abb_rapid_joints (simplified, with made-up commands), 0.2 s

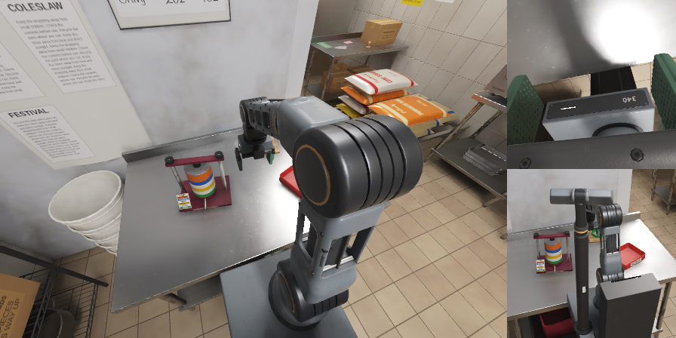R joints 0 4 113 0 63 2, 433 0 289, 0 0 -100, -3 -100 0, 94. Torso joints 581. Base. Head -18 48. Camera 15 142 747, 63 -21 -75, -31 -95 0
MoveAbsJ [0.0,3.6,112.9,0.0,63.5,1.8], v10, fine, tool0;
g_MoveTo 94.0;
Set_torso [581.3];
Set_base [0.0,0.0,0.0];
Set_head [-18.1,48.3];

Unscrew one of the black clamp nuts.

MoveAbsJ [-1.7,5.2,109.7,0.0,65.2,9.8], v100, fine, tool0;
g_MoveTo 54.0;
Set_base [0.1,0.0,0.0];
